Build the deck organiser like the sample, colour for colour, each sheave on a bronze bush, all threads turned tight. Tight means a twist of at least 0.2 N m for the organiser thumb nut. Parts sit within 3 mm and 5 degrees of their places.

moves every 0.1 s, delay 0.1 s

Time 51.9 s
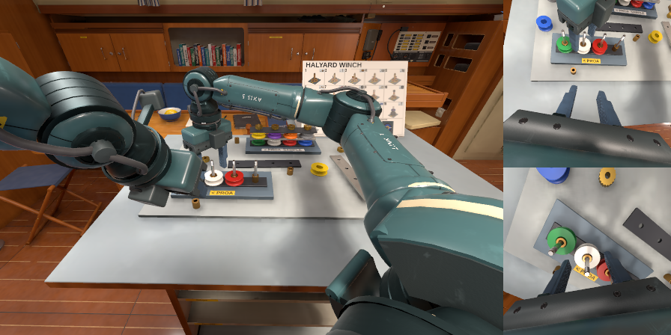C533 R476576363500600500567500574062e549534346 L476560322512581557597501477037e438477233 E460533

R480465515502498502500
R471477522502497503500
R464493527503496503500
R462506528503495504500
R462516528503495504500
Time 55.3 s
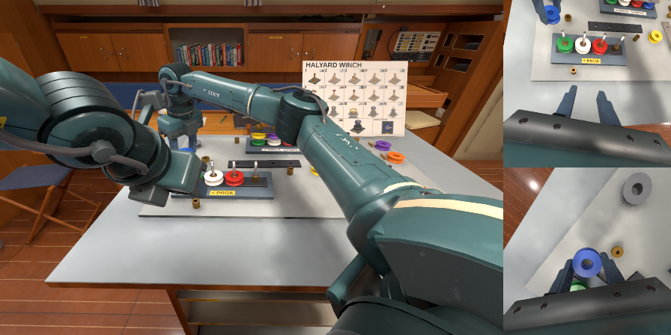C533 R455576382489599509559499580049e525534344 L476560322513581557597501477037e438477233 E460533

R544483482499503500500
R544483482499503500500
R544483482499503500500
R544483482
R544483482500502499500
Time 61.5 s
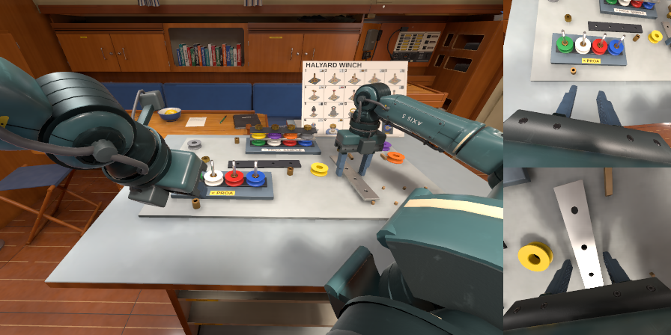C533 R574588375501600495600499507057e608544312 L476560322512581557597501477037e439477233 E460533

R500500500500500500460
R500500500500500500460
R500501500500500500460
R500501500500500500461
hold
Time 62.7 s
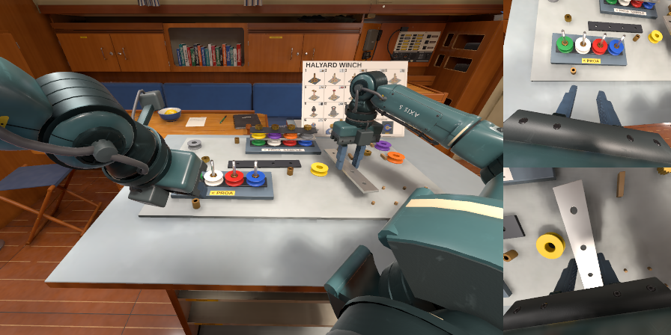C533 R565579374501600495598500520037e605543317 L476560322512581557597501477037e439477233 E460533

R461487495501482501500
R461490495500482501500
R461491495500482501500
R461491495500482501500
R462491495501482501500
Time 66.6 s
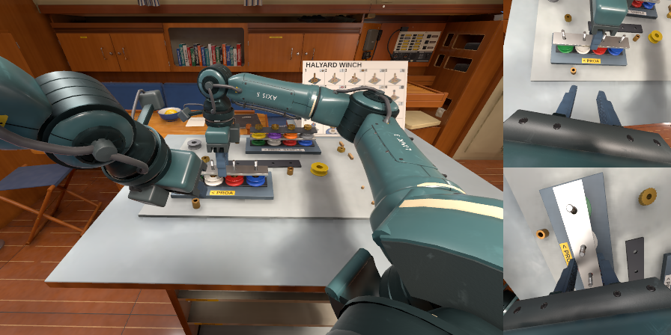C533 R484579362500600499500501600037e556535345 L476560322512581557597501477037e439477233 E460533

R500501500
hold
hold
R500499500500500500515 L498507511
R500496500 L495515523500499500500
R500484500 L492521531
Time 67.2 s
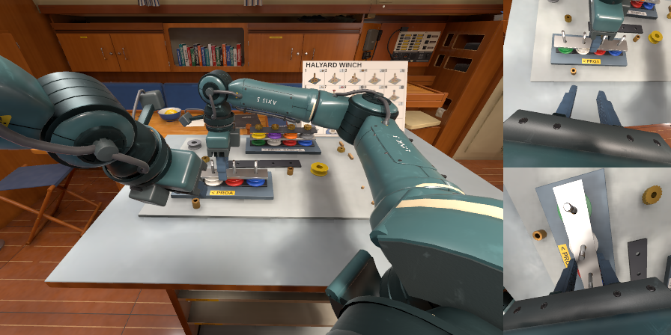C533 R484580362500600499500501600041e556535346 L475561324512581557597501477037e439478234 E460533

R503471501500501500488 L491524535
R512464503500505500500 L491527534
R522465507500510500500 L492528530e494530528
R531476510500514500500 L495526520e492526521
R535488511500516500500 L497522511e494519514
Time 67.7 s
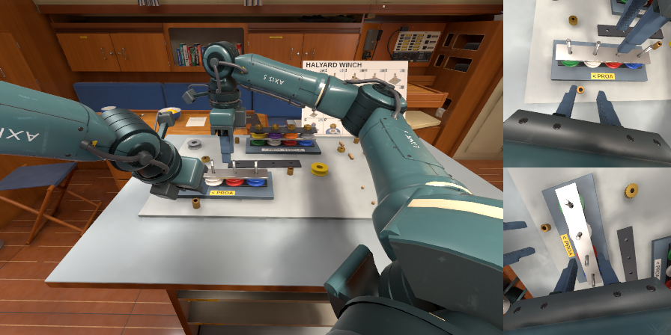C533 R490564365500600500511500599038e561530344 L471575342512581557598501478037e435495252 E460533

R537499511500517500500 L499512505
R538505512500517499500
R538509512500517499500
R538512512500517500500
R538514512500517500500
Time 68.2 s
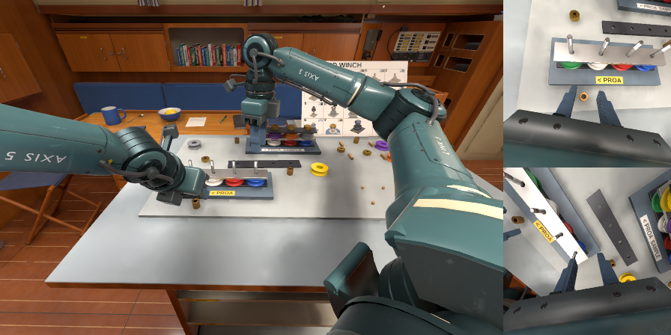C533 R508564371500600500538500592038e573533340 L470580344512581558598501478037e435497254 E460533

R537517512500517499500
R535523511500516500500
R531529510500515500500
R521529507500510500500
R510525503500504500500
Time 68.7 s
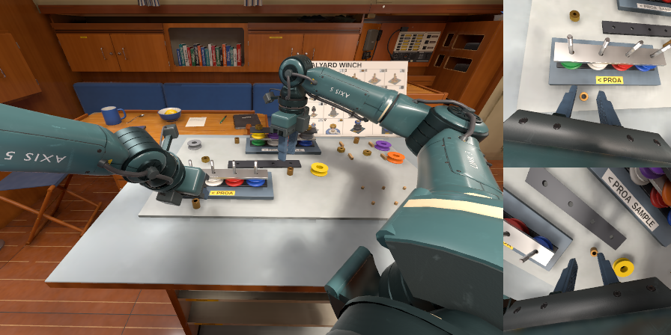C533 R527575377500600499565500576038e586538334 L470580344512581558598501478037e435497254 E460533

R504514501
hold
R500500500
hold
R500501500500501500500
R500506500
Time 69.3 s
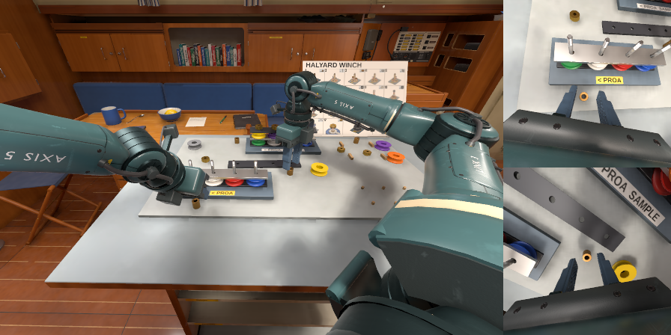C533 R530582378500600499567500574038e589540332 L470580344512581558598501478037e435497254 E460533

R500511500
R500513500
R500512500500500500462
R500509500
R500505500
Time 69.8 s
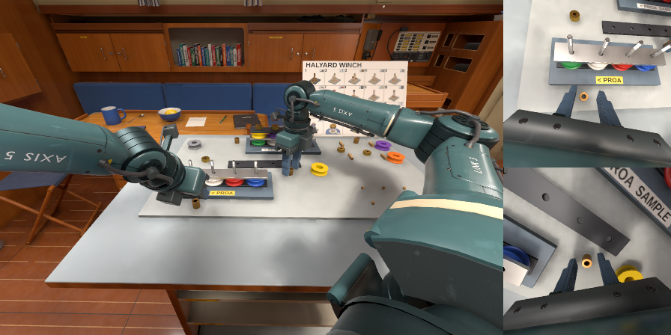C533 R530588378500600499568500573029e589541332 L470580344512581558598501478037e435497254 E460533

hold
hold
hold
hold
hold
R496487497
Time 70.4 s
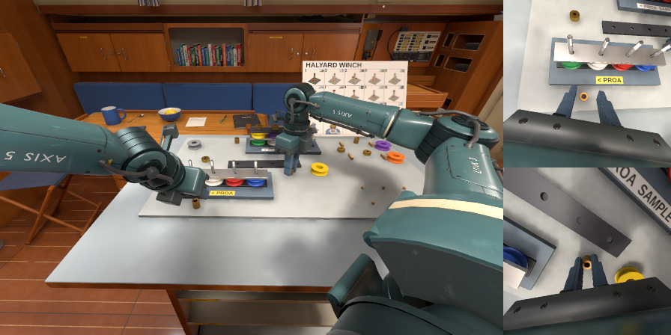C533 R530589378500600499568500573016e589541332 L470580344512581558598501478037e435497254 E460533

R491474494
R481468489
R473468484e485488509
R468468482
R467469481
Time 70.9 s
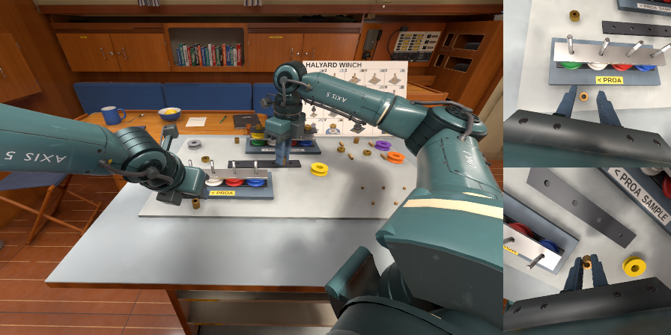C533 R521574372500600500568500573016e585538334 L470580344512581558598501478037e435497254 E460533

R467472481
R468476482
R475490485
R484503490
R492506496 L500500500
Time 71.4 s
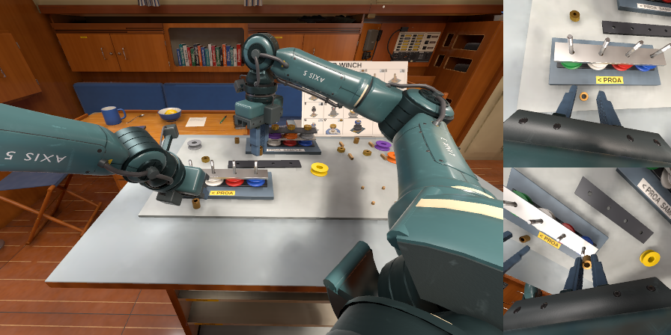C533 R505564362501600500568500573016e573532340 L470580344512581558598501478037e435497254 E460533

R498503499
hold
hold
R500503500 L498506500e497504502
R500506500 L497512499e493509504
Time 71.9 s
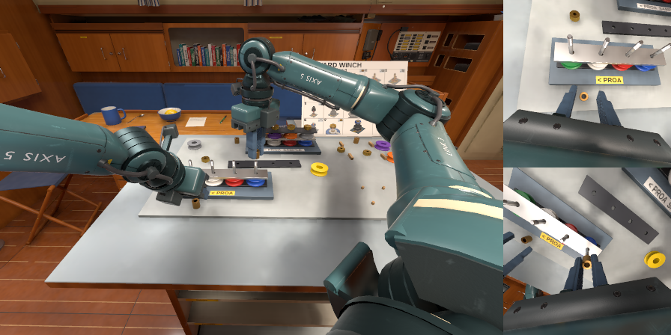C533 R504566362500600500568500573016e573533340 L470581344512581558597501478037e434498254 E460533

R500509500 L498516499e493511505
R501510500 L500515500500500500462e495510505
R501513500 L500510500e496508504
R500516500 L500505500e496505502
R500518500 Le497503500
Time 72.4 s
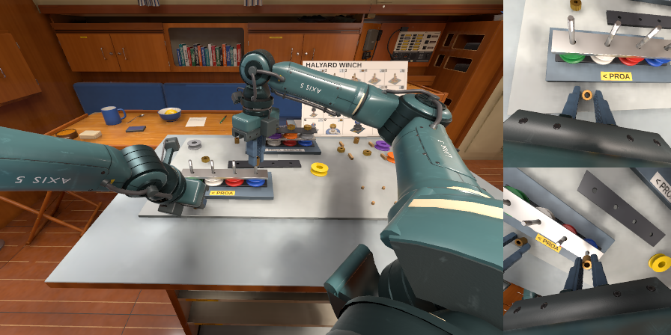C533 R505572362500600499568500573016e574535340 L470587344512581558597501478017e431503256 E460533

R500518500
R500513500
R500506500
R500502500
hold
hold
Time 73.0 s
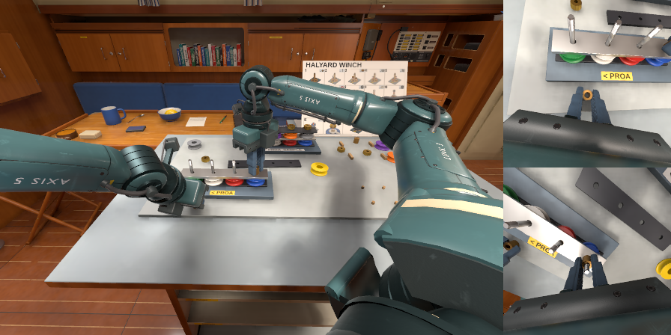C533 R505577362500600500568500573016e575536340 L470587344512581558597501478016e431503256 E460533

R500500500500500500516 L499485505500502500500
R500497500 L497468511500504500500
R500483500 L494458520500507500500
R501467501500500500512 L493457528500510500500
R510461508501503499500 L491457533500512500500
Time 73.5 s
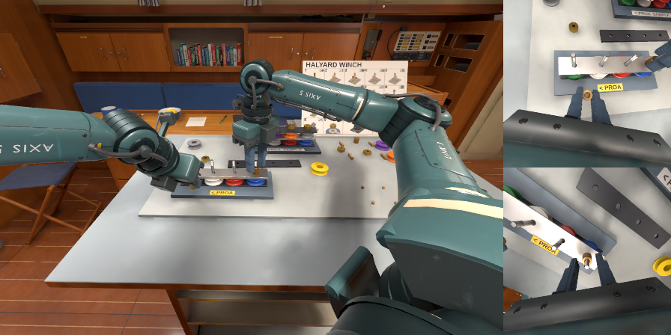C533 R505572362500600500568500573036e574535340 L468573350517581556595501470016e425505255 E460533

R522464515503507499500e506489496 L490463533500512500500
R534477523505510499500e517493491 L493483526500510500500
R542492529506513499500 L495502518501507500500
R546502532507514499500 L497507511501504500500
R545506532507514500500
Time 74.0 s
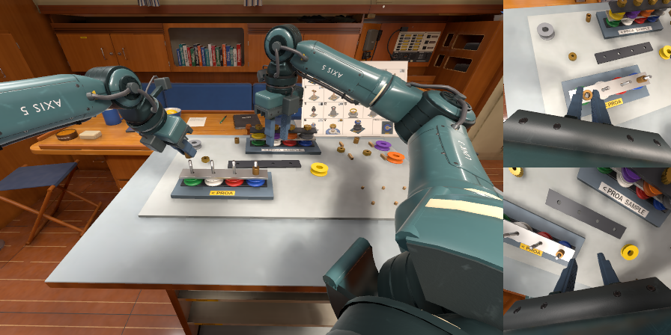C533 R523561375503600508581493558038e582533336 L465563364527581552588500453016e428519263 E460533

R545508531507514500500
R545510531507514500500
R544511531508513500500
R545511531508513501500
R544511531508513501500
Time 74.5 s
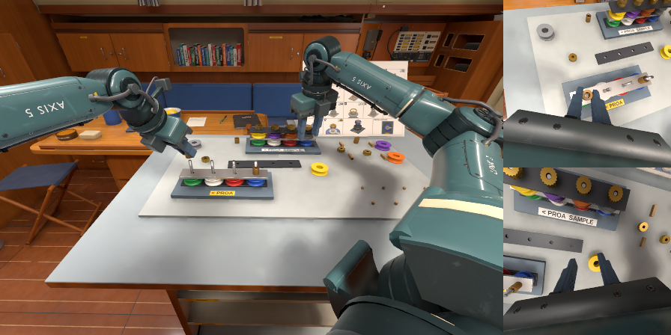C533 R544565391505598519592488537038e591537330 L465563364527581552588501453016e428519263 E460533

R545512532508514501500
R544511531508513502500
R545511531508513503500
R544511531508513503500
R543511531508513503500
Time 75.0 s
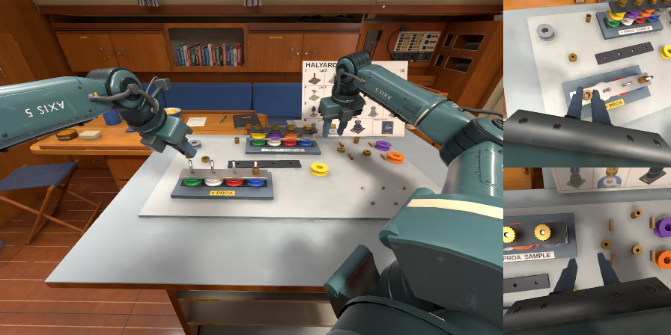C533 R571572410508594533599489509038e597540326 L465563364527581552588501453016e428519263 E460533

R544511531508513503500
R544511531508513503500
R543511531508512504500
R540511530508511504500
R532512524507509503500
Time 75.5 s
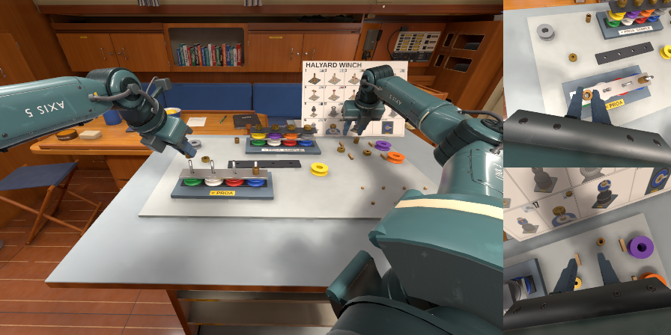C533 R593577425510590542599495486038e595540327 L465563364527581552589501453016e428519263 E460533

R522512517505507502500
R511507510503504501500
R502502504
hold
hold
R499506500 L500503500
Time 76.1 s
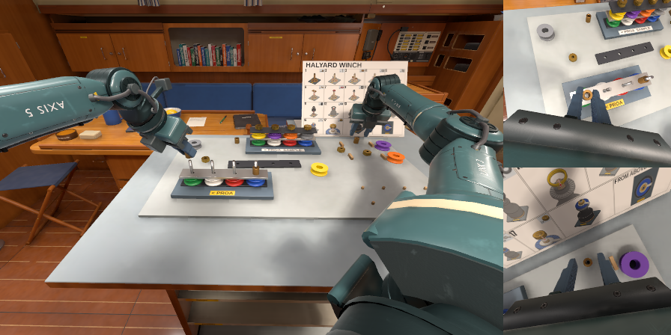C533 R601581431511588547598499478038e591541331 L465563364527581552588501453016e428519263 E460533

R499511500501500501500 L500506500
R499514501 L499508500
R499513500500500500462 L499510500
R499509500 L500514500
R500504500 L500517500
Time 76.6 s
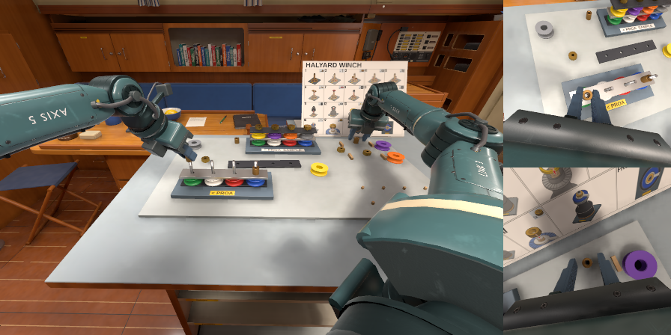C533 R600587431511587547598500478033e592542330 L465567364527581552588501453016e427521263 E460533

R500501500 L500518500
L500518500
L500513500
L500506500
hold
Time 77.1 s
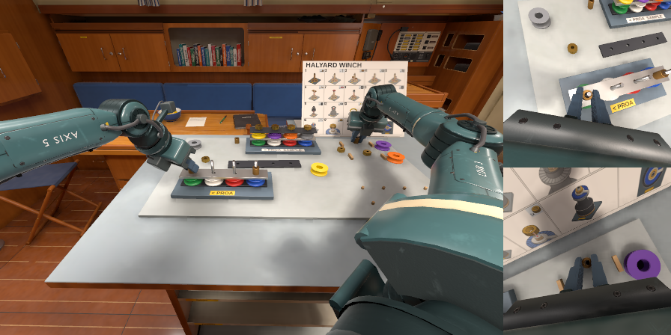C533 R600588431511587547598500478016e592542330 L465575364527581552588501453016e426524264 E460533

hold
R490489495500497500500 L500500500500500500516
R479479488499495500500 L499498499
R468479480498492500500 L496487494
R459486475497489500500 L491477487
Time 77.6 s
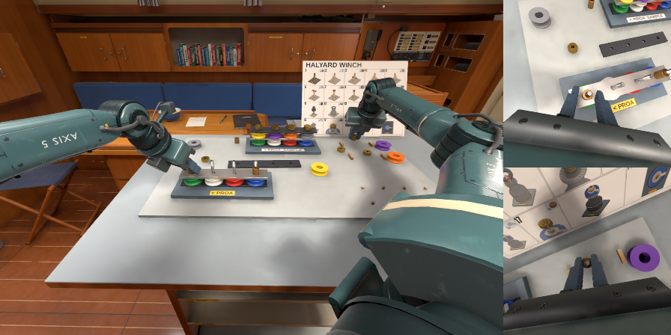C533 R592581426508588547599499485016e596541326 L464573363527581552589501453032e425523263 E460533

R454490472497487500500 L482479475
R452492471497487500500 L474487464500500500518
R452492471497487500500 L470491459
R452492471497487500500 L470492458
R452493472498487501500 L470492459e468485461
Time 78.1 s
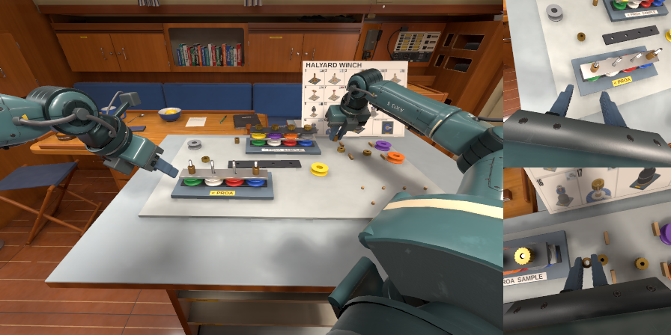C533 R567576411498590543600498509016e601541321 L451566345527581553589501454050e407513246 E460533

R453493472499487501500 L470492459
R453492471499487501500 L470492458
R452492471499487501500 L470492459
R452492472499486501500 L469491459
R453492473499487501500 L470492459
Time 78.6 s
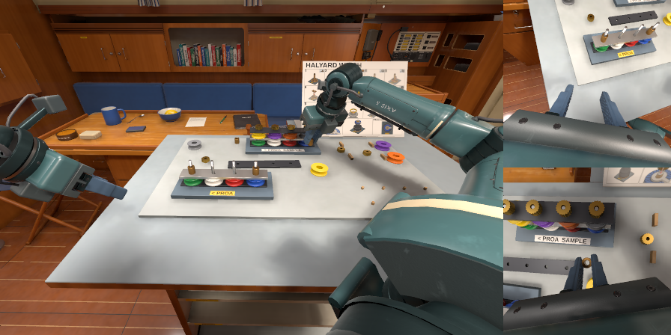C533 R544573397487590541595500530016e602541321 L436562325527581553589501454050e395509228 E460533

R452491472500487500500 L470492459
R452491471500487500500 L469492459e486504453
R452491472500487501500 L469491459e489505453
R453491472501487502500 L470492459e491509453
R453491472501487502500e484494514 L470493459e493512455
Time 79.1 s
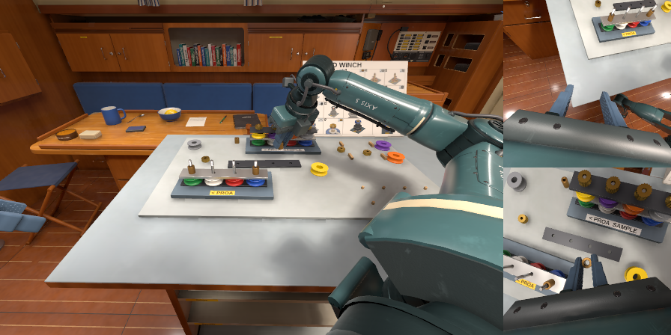C533 R516567379476590536584501554016e594540328 L418556300527581553589501454050e385512197 E460533

R453492472501487501500e481492515 L470493459e496513456
R454491472502488501500 L470492459
R457493474502489501500 L470492459
R464498479501490502500 L469491459
R474502485501493502500 L470492460
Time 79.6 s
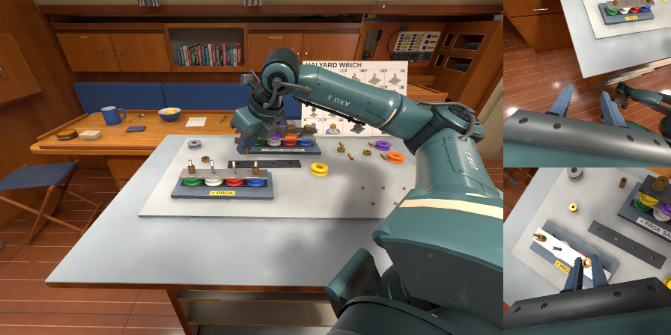C533 R495564366467589533571500570016e585537335 L403552279527581553589501454050e385519178 E460533

R487503492501496501500 L470492461
R496501497 L472493463
L478498470
L484503478
L491503489
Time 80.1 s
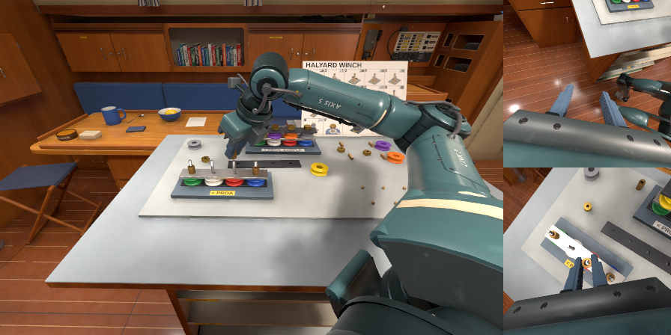C533 R490564363464588532568500574016e581537337 L389549260527581553589501454050e388529161 E460533

L497501497
hold
hold
R500503500
R500506501 L500500500
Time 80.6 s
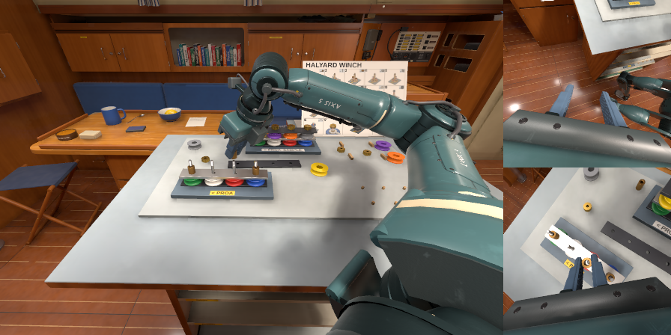C533 R490565363464588532568500574016e581537337 L388550259527581552589501454050e388530159 E460533

R500508501
R500509500
R500513500
R500517500
R500519500
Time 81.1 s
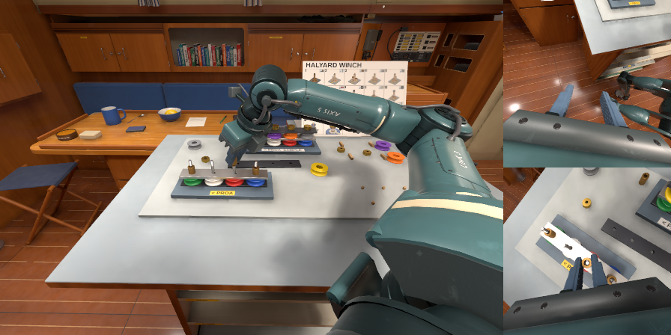C533 R490571363465588532568500574016e582539336 L388550259527581552589501454050e388530159 E460533

R499518500
R500512500
R500506501
hold
hold
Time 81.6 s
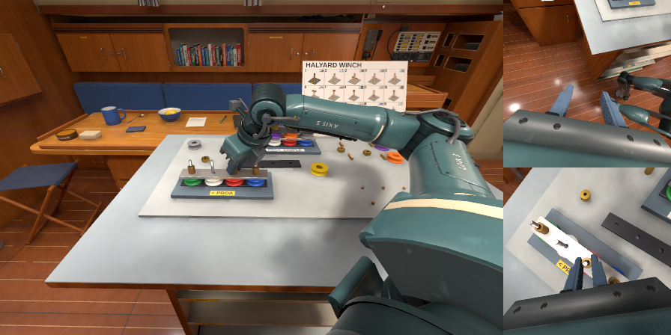C533 R490577363464588532568500574016e583541336 L388550259527581552589501454050e388530160 E460533

hold
R499500500500500500516
R499497501
R500484501
R501470502499501499500
R500462510499505499500
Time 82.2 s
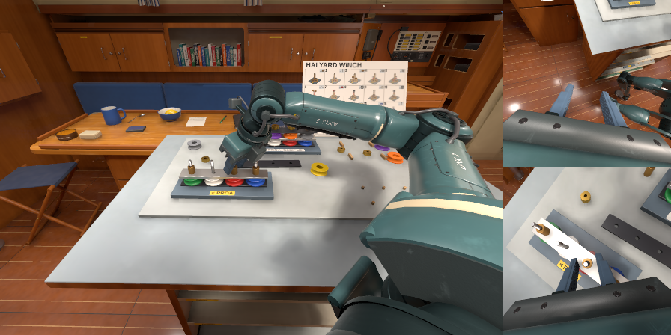C533 R490572363465588532568500573032e582539337 L388550259527581552589501454050e388530159 E460533

R499462520498509499500e483485508
R499473529498513499500
R499487535498516498500
R499499539498518498500
R499505539498518499500
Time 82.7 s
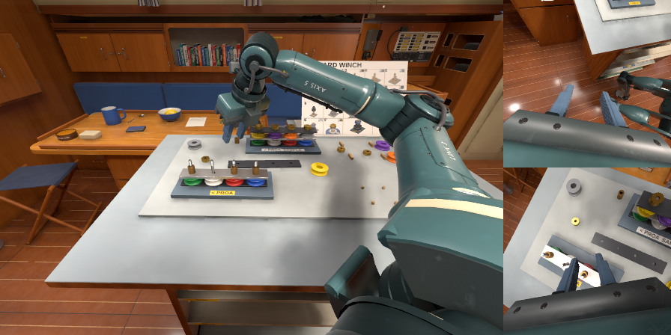C533 R489558375473590535580501560032e573534340 L388550259527581552589501454050e388530160 E460533

R500510538499517499500
R499514538500517499500
R499516538501517499500
R499517538501517499500
R499517538502518500500
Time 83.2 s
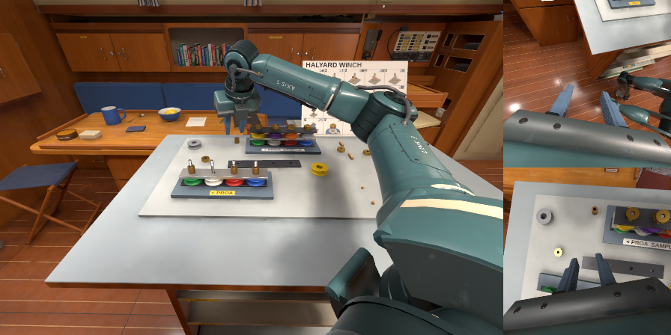C533 R488565398489591540596500528032e559534345 L388550259527581552589501454050e388530159 E460533

R499518538502518500500
R499518539503517500500
R499518538503517500500
R499518538503517500500
R498517537504516500500
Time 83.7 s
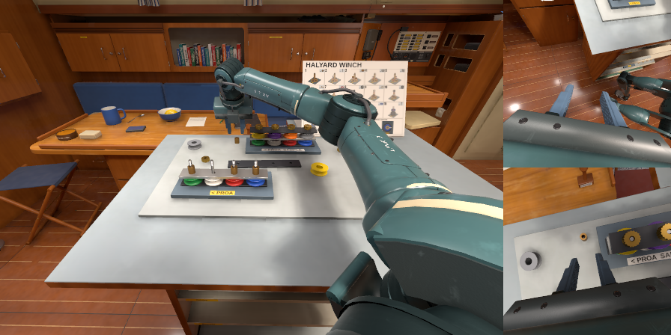C533 R488574418503590544600499495032e541536346 L388550259527581552589501454050e388530159 E460533

R499517529504512500500
R499516520503508500500
R500510511502505500500
hold
hold
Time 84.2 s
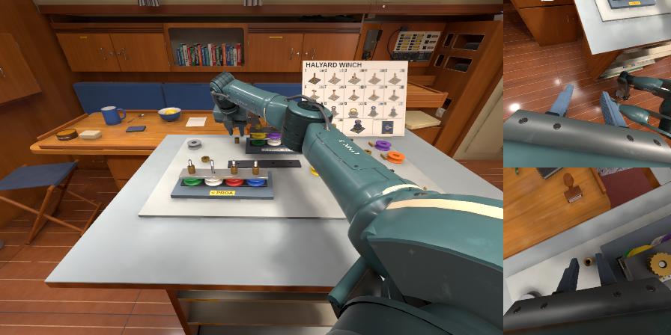C533 R487581430511588547598499478032e528538345 L388550259527581552589501454050e388530159 E460533

R500500500
R500501500
R500506500
R499511500
R499514500
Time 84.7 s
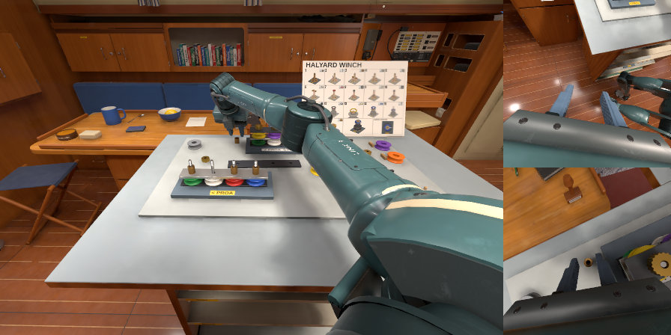C533 R487583430511587547597500478032e528540345 L388550259527581552589501454050e388530159 E460533

R500513500
R500508500
R500504500
hold
hold
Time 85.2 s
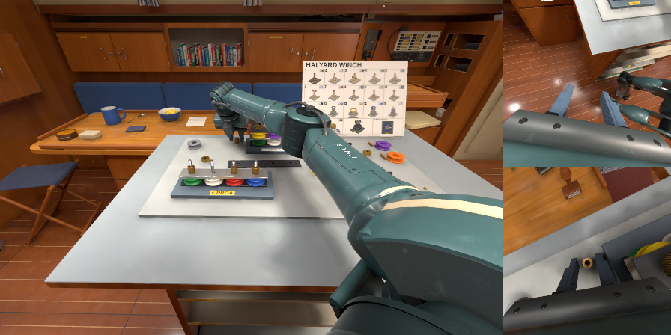C533 R487587430511587547597500478032e528541345 L388550259527581552589501454050e388530159 E460533

R500500500500499500468
hold
R500501500
hold
hold
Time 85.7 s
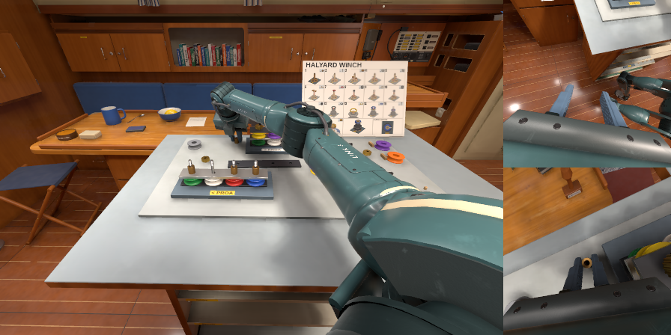C533 R487587430511587547598500479017e528541345 L388550259527581552589501454050e388530159 E460533

hold
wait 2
R499488491500498500500
R496476480499496500500
R494473466499493501500
R492480454498490500500
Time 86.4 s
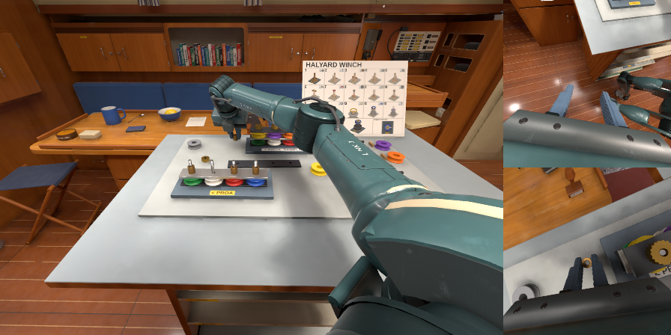C533 R486581424509588547598500483017e534539346 L388550259527581552589501454050e388530159 E460533

R491483448499488500500
R490483448499488500500
R490484448499488500500e524491497
R491484448499488500500e519490497
R491484448499488500500e513495498
